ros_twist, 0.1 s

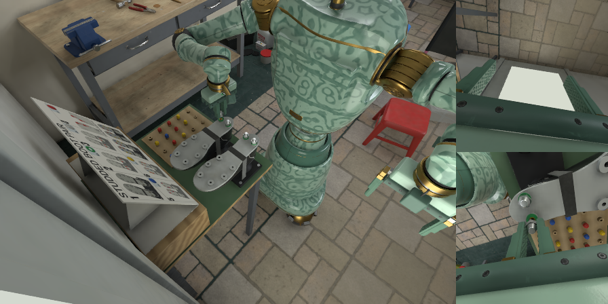R 398 -157 168, 0 0 -100, 100 -5 0, 17. L 407 412 307, 0 0 -100, 0 100 0, 110. Base. Camera 804 332 830, -38 -43 -82, -73 69 -2

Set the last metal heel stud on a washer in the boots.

right_twist: {linear: {x: 0.000, y: -0.001, z: -0.024}, angular: {x: 0.00, y: 0.00, z: 0.00}}
right_gripper: {position: 0.000}
left_twist: {linear: {x: 0.000, y: 0.000, z: 0.000}, angular: {x: 0.00, y: 0.00, z: 0.00}}
left_gripper: {position: 0.110}
cmd_vel: {linear: {x: 0.000, y: 0.000}, angular: {z: 0.00}}
